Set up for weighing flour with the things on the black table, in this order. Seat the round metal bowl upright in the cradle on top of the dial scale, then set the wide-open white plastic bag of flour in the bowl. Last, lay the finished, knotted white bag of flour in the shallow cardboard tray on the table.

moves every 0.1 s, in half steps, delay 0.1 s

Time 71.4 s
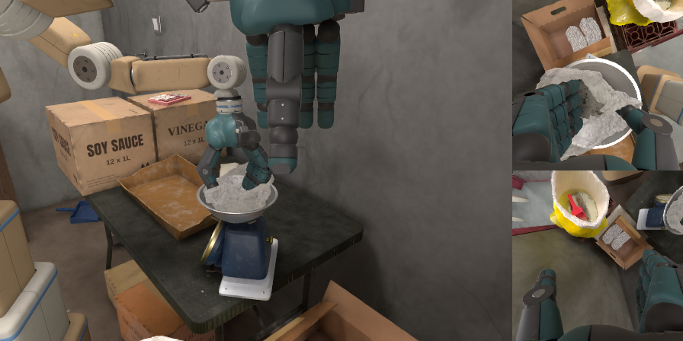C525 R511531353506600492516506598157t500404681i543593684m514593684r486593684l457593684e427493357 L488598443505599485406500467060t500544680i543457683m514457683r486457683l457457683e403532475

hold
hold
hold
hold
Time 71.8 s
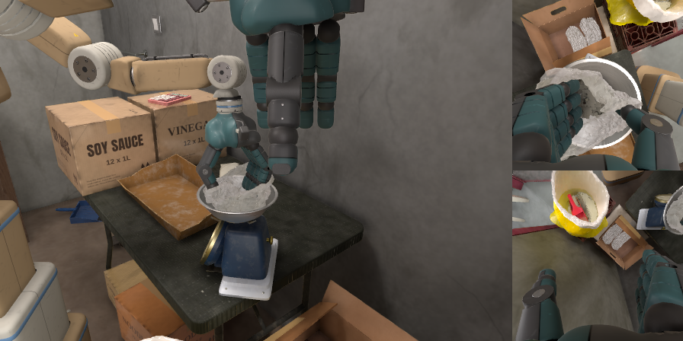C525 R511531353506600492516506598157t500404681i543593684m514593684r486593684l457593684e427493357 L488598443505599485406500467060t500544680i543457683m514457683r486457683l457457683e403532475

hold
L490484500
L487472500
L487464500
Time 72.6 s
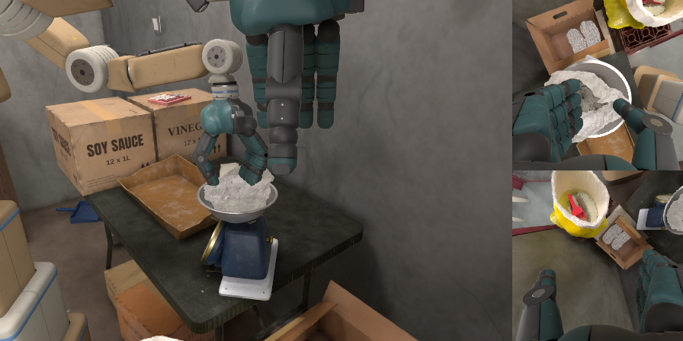C525 R511531353506600492516506598157t500404681i543593684m514593684r486593684l457593684e427493357 L486588442505599485406500467060t500544680i543457683m514457683r486457683l457457683e401534474

L489472499t500506500i500496500m500496500r500496500l500496500
L491482502
L494492502
hold
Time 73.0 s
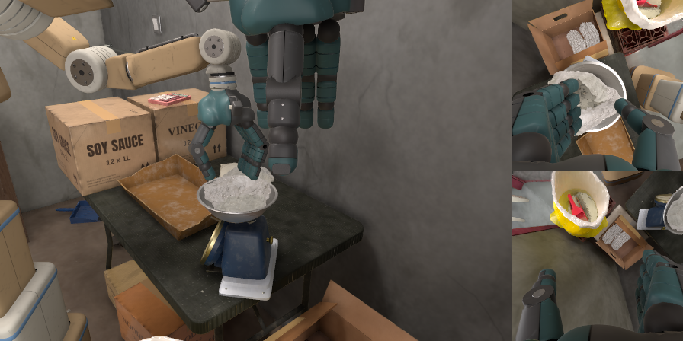C525 R511531353506600492516506598157t500404681i543593684m514593684r486593684l457593684e427493357 L485585442505599485406500467068t500548680i543454683m514454683r486454683l457454683e401534474

hold
hold
hold
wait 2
L495478504
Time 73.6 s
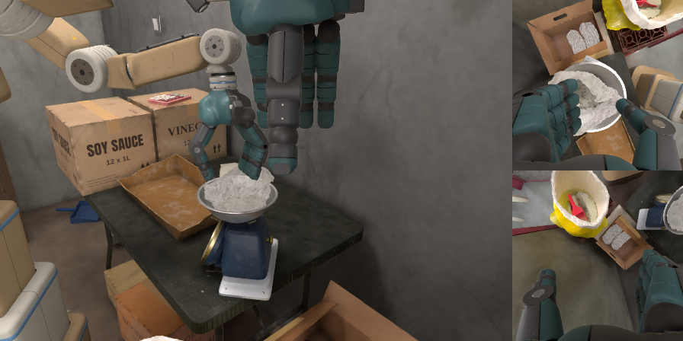C525 R511531353506600492516506598157t500404681i543593684m514593684r486593684l457593684e427493357 L485585442505599485406500467069t500549680i543454683m514454683r486454683l457454683e401534474

L494460512502502499500t500503500i500497500m500497500r500497500l500497500
L494458541t500509500i500492500m500492500r500492500l500492500
L490470574504504499500t500514500i500487500m500487500r500487500l500487500
L488482598506506501500t500515500i500486500m500486500r500486500l500486500
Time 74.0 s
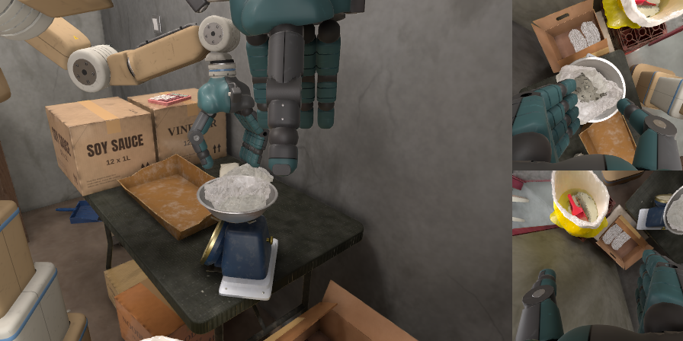C525 R511531352506600493516506598157t500404681i543593684m514593684r486593684l457593684e427493357 L485577450506599487405501469082t500555680i543447683m514447683r486447683l457447683e401535479

L489488605506506498500
L490494607506506498500
L490494607507506499500
L493494605506506498500
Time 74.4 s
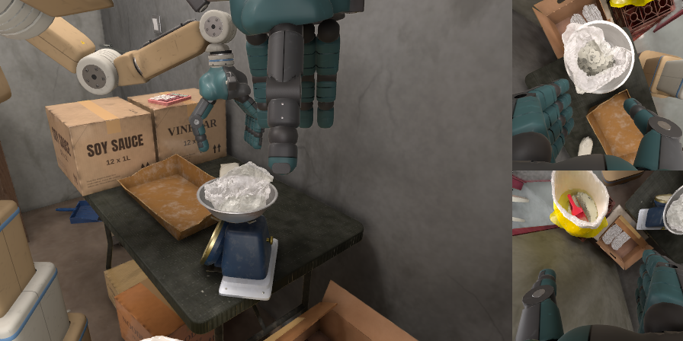C525 R511531353506600492516506598157t500404681i543593684m514593684r486593684l457593684e427493357 L483576476507599491404504474102t500565680i543437683m514437683r486437683l457437683e400539492

L493494605508506497500
L493494607508506497500
L493492607506504498500
L488494608507504499500
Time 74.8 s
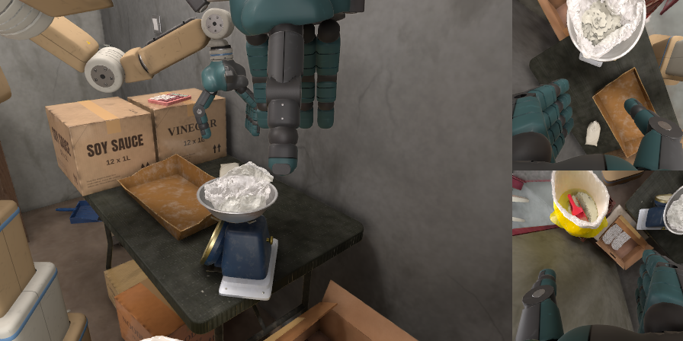C525 R511531353506600493516506598157t500404681i543593684m514593684r486593684l457593684e427493356 L483575496509599495403507477102t500566680i543437683m514437683r486437683l457437683e398539507

L486494605507506499500
L483494602507506499500
L483494605508506501500
L482494603507504502500
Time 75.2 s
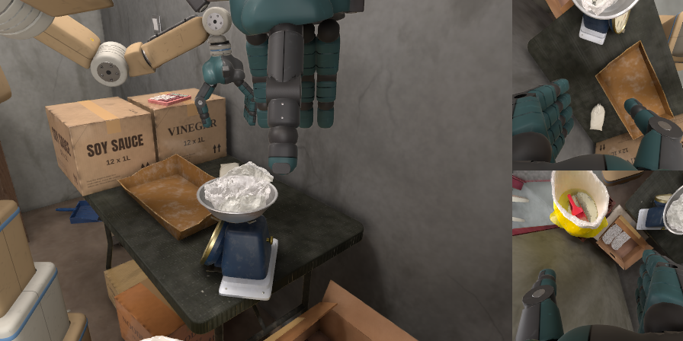C525 R511531353506600492516506598157t500404681i543593684m514593684r486593684l457593684e427493357 L480575519508600500402508483102t500566680i543437683m514437683r486437683l457437683e394537521

L483494605507504502500
L485494604507506499500
L487494604507506499500
L487494604507504499500
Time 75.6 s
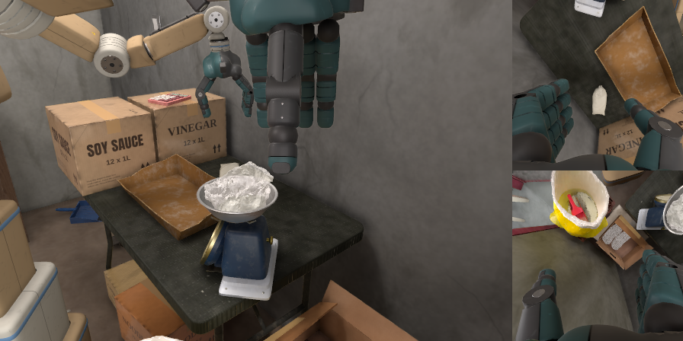C525 R511531353506600492516507598157t500404681i543593684m514593684r486593684l457593684e427493357 L477574543507600503401508487102t500566680i543437683m514437683r486437683l457437683e391532533

L487492604508504497500
L488492601508506497500
L488492601509506498500
L488490595507504499500
